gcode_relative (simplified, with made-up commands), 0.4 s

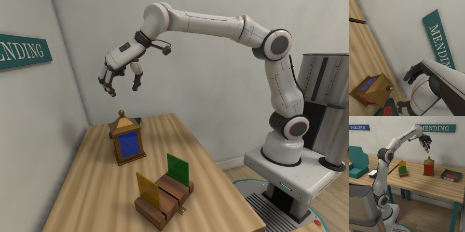R 683 -337 325, 1 -45 -89, 100 0 1, 69, tips 21 22 176, 34 112 178, 9 112 178, -14 57 94, -31 56 82. Camera 804 326 473, -42 -81 -40, -88 48 -5

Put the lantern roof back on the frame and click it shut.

G91 G1 X-2.3 Y0.9 Z6.2 A0.0 B0.0 C0.0 S69.4
M100 (little) 0.2 -0.1 1.3
